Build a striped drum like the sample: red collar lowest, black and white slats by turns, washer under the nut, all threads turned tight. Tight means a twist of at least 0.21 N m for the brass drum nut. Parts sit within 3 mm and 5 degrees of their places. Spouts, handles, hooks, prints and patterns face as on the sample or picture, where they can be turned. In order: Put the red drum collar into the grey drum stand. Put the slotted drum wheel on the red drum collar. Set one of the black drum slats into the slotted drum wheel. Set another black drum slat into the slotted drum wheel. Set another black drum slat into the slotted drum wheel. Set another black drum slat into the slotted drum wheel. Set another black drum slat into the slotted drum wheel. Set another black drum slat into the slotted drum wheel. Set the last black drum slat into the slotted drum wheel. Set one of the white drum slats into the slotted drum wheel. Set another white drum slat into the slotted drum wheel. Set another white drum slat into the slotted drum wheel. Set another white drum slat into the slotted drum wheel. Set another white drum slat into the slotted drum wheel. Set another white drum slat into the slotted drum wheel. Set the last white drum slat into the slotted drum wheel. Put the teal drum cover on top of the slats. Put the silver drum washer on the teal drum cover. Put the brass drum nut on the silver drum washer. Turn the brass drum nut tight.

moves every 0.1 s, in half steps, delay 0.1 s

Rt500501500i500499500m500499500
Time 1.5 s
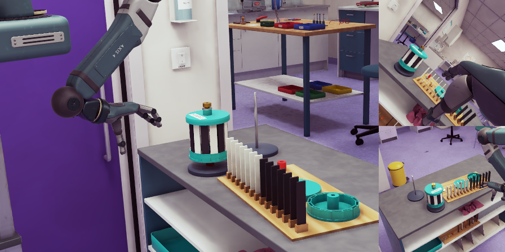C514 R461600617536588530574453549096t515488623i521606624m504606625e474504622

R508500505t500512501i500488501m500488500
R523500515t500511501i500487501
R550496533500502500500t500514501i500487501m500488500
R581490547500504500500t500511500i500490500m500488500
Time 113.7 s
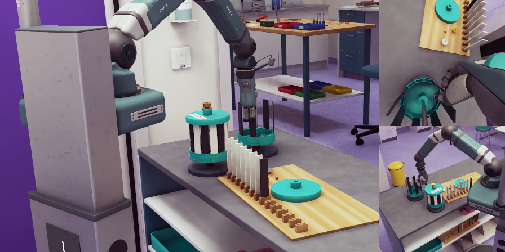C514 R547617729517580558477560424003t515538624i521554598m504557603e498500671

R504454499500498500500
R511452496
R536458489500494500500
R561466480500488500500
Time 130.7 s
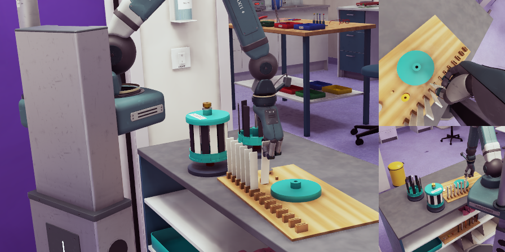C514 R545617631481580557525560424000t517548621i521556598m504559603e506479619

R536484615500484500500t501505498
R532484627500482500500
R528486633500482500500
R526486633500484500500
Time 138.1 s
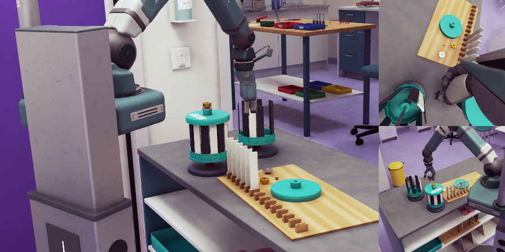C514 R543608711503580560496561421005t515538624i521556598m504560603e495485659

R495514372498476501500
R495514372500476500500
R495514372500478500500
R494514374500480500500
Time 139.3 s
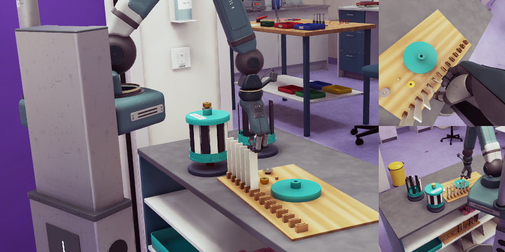C514 R537616639481580557526560425005t515538624i521556598m504560603e501476624

R499500498
hold
hold
R501512497
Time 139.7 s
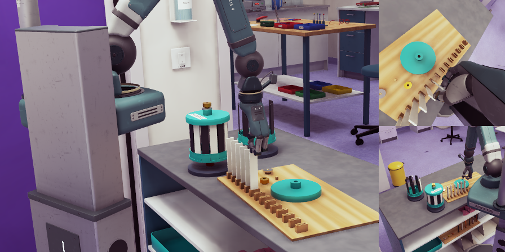C514 R537616637481580557526560425005t515538624i521556598m504560603e501476623

R502524493500502500500
R500534496
R500540500
R500538504500498500500
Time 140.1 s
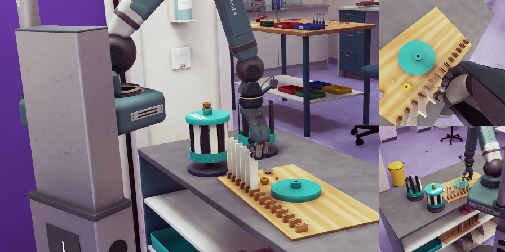C514 R537620637481580557526560424005t515538624i521556598m504560603e505479623

R498530505
R497516503
R499506503
hold
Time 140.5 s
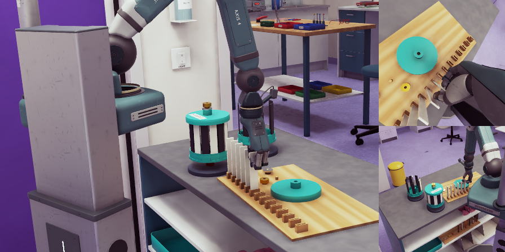C514 R537627637480580557526560425005t515538624i521556598m504560603e510483624

R500500500
Rt501509497
hold
Rt502509497
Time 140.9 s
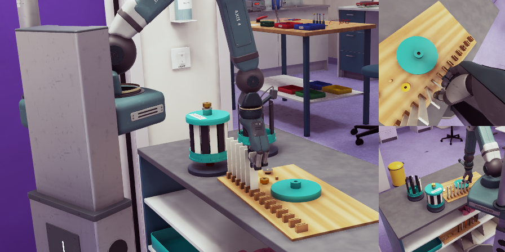C514 R537627637480580557526560425001t516542623i521556598m504560603e510483624

Rt502509496
Rt502509496
hold
Rt502508496m500499500
Rt502508496
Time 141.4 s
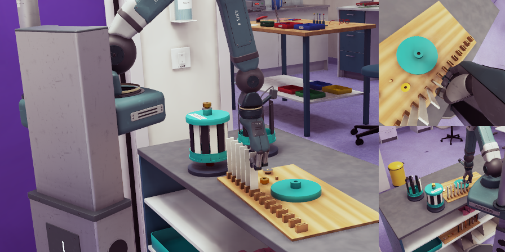C514 R537627637480580557526560425000t517549620i522557598m504560603e510483624

hold
Rt502505498
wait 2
R500490500
R502478499
R504466500
R510456498500502500500
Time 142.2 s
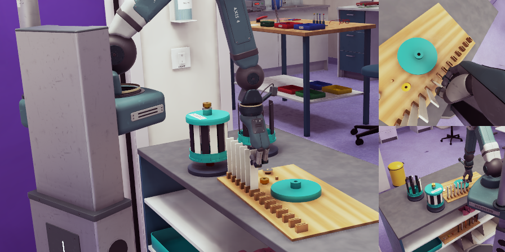C514 R537624637480580557526560425000t518549620i522557598m504560603e508482624

R525460499500504500500
R542468504501506502500t500505498
R549476533501500502500t500506497
R546480568500492500500t499506497
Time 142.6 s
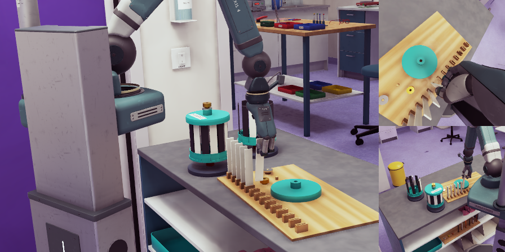C514 R543616638482580557524560424000t518549620i522557598m504560603e504478623

R539484601500486500500
R535484619500484500500t499506497
R534486626500484500500
R532486627500484500500
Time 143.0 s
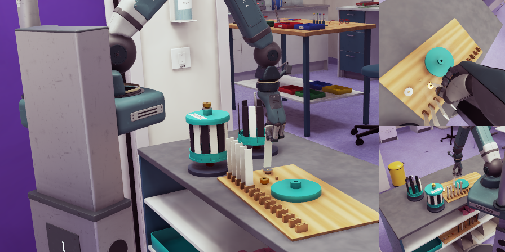C514 R551613659476580555531560427000t518549620i522557598m504560603e504480632

R528486628500486500500
R526486627501488497500
R526488627501490497500
R526488627500490500500
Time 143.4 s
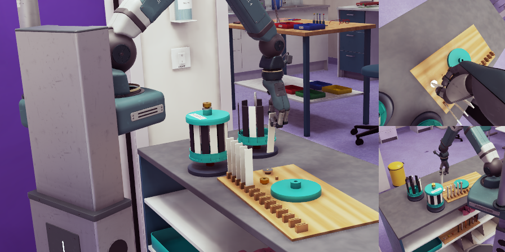C514 R557610685471580553538560430000t518549620i522557598m504560603e505485645

R526490627500492500500
R526490627502494499500
R522492622501494497500
R515496610
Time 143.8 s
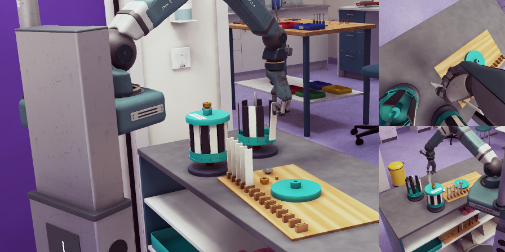C514 R562608712468580551542560432000t518549620i522557598m504560603e506495657

R505500581502496499500
R495502549500496500500
R493502522
R496502506502498499500
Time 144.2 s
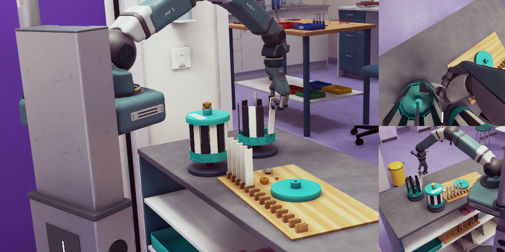C514 R562608727466580549544560433000t518549620i522557598m504560603e507505666

R500500500
hold
hold
hold
R498502505
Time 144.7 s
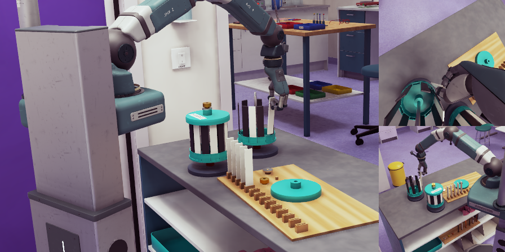C514 R562608727466580550545560434000t518549620i522557598m504560603e506505666

R495504510500498500500
R493506515500496500500
R493506515
R495506510
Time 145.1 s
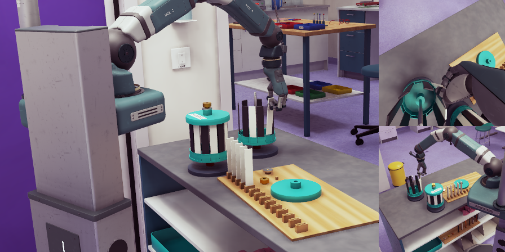C514 R561609729465580549546560435000t518549620i522557598m504560603e506506667

hold
R500508500
R500512500
R496514501
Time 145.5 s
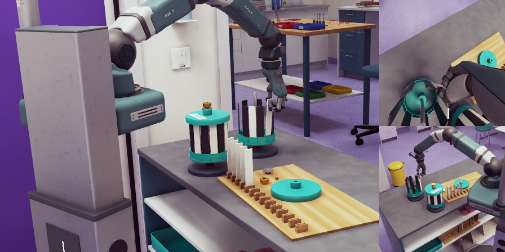C514 R561611730465580549546560435000t518549620i522557598m504560603e506507668

R495514504
R489514506
R488514509500498500500
R491514505
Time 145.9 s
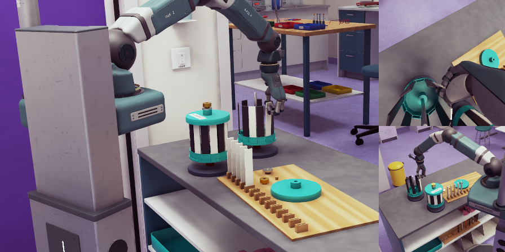C514 R559614731465580549546560435000t518549620i522557598m504560603e506509669

R496514501500502500500
R495510498500510500500
R490504495500520500500
R479500491500538500500
